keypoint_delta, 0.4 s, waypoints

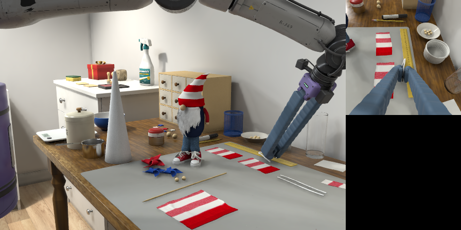R 321 349 1100, -23 81 54, 93 1 38, 3. Camera 391, 0 20 98, 100 1 0

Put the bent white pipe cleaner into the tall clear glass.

R500477500503501501495501498
